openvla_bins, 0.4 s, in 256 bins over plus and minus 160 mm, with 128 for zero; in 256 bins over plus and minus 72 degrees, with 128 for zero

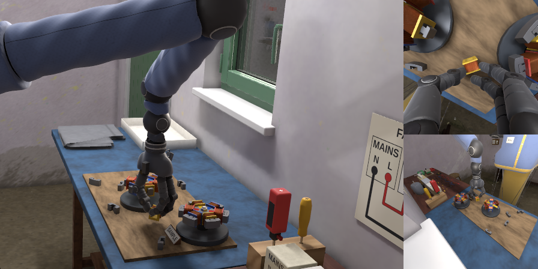R -142 215 1490, -7 96 28, 83 21 -51, 16, tips 0 -20 175, 15 26 179, -15 10 174. Base. Camera 690, 8 -96 -27

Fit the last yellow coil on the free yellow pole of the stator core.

118 65 152 126 151 135 6 128 121 131 128 132 129 128 131 129 128 128 128
